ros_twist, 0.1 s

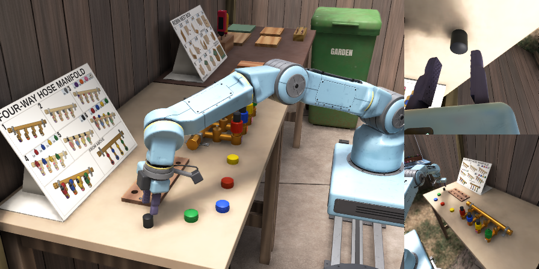R 571 529 59, 13 12 -98, -70 71 0, 41. Camera 204 1311 662, 27 -86 -44, -95 -30 0

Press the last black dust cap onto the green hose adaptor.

twist: {linear: {x: -0.005, y: 0.002, z: -0.004}, angular: {x: -0.03, y: 0.01, z: 0.02}}
gripper: {position: 0.041}
